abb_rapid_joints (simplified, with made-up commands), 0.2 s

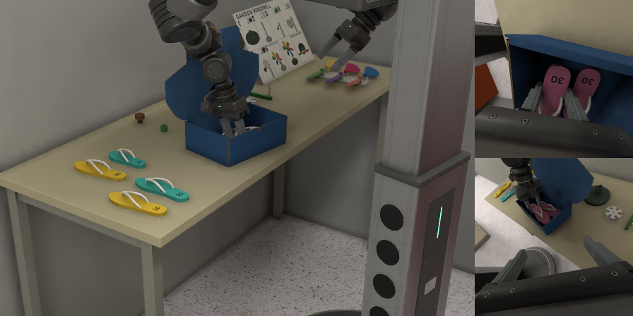R joints -14 36 -2 129 -67 -28 44, 329 -213 220, 37 59 -72, 85 -53 0, 110. L joints 51 11 -96 67 -60 -15 -130, 408 66 43, -17 -17 -97, 98 -2 -17, 43. Torso joints 945. Base. Camera -846 1301 802, 65 -64 -42, -70 -71 1
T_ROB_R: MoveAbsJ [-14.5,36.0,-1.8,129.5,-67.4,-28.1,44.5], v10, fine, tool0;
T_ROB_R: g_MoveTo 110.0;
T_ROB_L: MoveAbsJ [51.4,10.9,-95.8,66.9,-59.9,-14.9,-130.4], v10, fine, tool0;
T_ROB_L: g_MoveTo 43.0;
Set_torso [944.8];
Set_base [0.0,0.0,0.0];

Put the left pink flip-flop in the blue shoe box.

T_ROB_L: MoveAbsJ [50.1,9.6,-96.9,62.8,-57.4,-14.0,-133.1], v100, fine, tool0;
T_ROB_L: g_MoveTo 34.2;
